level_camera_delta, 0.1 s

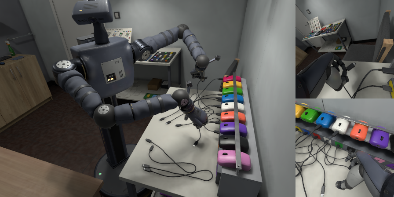R 190 581 717, -8 87 48, 92 25 -30, 50, tips 15 2 124, 15 91 125, 6 43 74, -10 40 66, -21 39 59. L 314 545 1095, 23 97 9, 22 4 -97, 0, tips 17 -38 106, 19 -51 108, 6 -45 62, -10 -43 55, -22 -42 51. Base. Camera 672, -4 51 86, 100 8 0

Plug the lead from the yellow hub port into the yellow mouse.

R500499499500500500501t500500500i500500500m500500500r500500501l500500500 L512492463500520501501t502492496i502508495m500500501r500500500l500500500 B500500500
